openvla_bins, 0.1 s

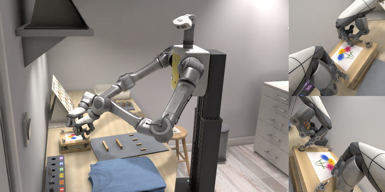R -411 206 1650, -14 99 -5, -52 -11 -85, 0, tips 23 48 87, 21 43 131, 7 47 80, -11 43 71. L -330 229 1557, -2 95 30, 100 4 -6, 0, tips 22 -47 87, 19 -52 135, 7 -47 80, -11 -44 71. Base. Camera 772, 2 -95 -30

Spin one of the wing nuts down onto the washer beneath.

128 128 128 128 128 128 0 128 128 128 128 128 128 128 128 128 128 128 128 128 126 133 128 128 128 0 128 128 128 128 128 128 128 128 128 128 128 128 128 128 128
